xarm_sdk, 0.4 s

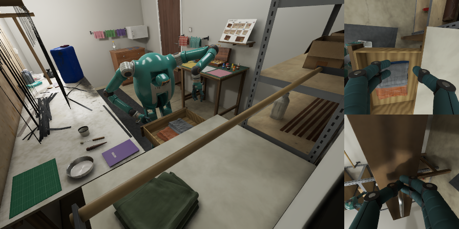R 245 -168 743, 85 49 -21, -21 -5 -98, 0, tips 0 -4 144, 12 4 146, -12 5 146. L 412 200 955, 17 3 -98, 98 13 17, 45, tips 0 32 146, 12 -30 147, -12 -30 147. Base. Camera 1324 -499 1554, -75 37 -54, 47 88 -5
right.set_servo_cartesian([244.6, -167.7, 742.5, -101.9, 3.3, -60.8])
right.set_gripper_position(0)
right.move_thumb(0.0, -4.2, 144.2)
right.move_index(11.5, 4.1, 146.3)
right.move_middle(-11.5, 4.7, 145.8)
left.set_servo_cartesian([411.7, 200.2, 955.5, 169.9, -0.4, 97.6])
left.set_gripper_position(304)
left.move_thumb(0.0, 31.8, 145.9)
left.move_index(11.5, -30.4, 146.6)
left.move_middle(-11.5, -30.4, 146.7)
base.move(0.0, 0.0, 0.0)

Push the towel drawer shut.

right.set_servo_cartesian([245.9, -167.3, 743.1, -101.8, 3.2, -60.8])
right.move_thumb(0.0, -3.6, 144.1)
right.move_index(11.5, 3.6, 146.2)
right.move_middle(-11.5, 3.7, 145.8)
left.set_servo_cartesian([412.3, 200.2, 956.9, 169.7, -0.4, 97.5])
left.set_gripper_position(306)
left.move_thumb(0.0, 31.6, 145.9)
left.move_index(11.5, -30.3, 146.6)
left.move_middle(-11.5, -30.7, 146.7)
base.move(0.1, -0.2, 0.0)
